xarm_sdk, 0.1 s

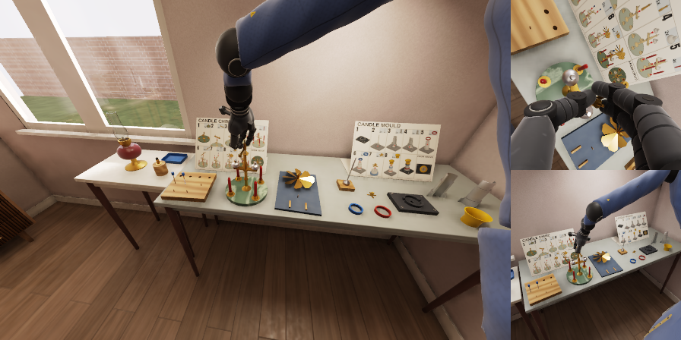R 787 -40 1068, 50 -3 -87, 65 -65 40, 0, tips 0 -11 176, 15 3 175, -15 15 178. Base. Head -7 34. Camera 143 -14 1375, 82 -10 -57, -12 -99 0
arm.set_servo_cartesian([787.5, -40.4, 1068.2, 155.5, -17.7, 52.5])
arm.set_gripper_position(0)
arm.move_thumb(0.0, -11.2, 175.8)
arm.move_index(15.2, 3.2, 174.8)
arm.move_middle(-15.2, 15.4, 178.3)
base.move(0.0, 0.0, 0.0)
head.move(-7.1, 34.4)

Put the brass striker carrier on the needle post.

arm.set_servo_cartesian([787.2, -40.2, 1063.0, 155.4, -17.7, 52.5])
arm.move_thumb(0.0, -2.0, 171.8)
arm.move_index(15.2, 2.4, 174.5)
arm.move_middle(-15.2, 0.7, 172.4)
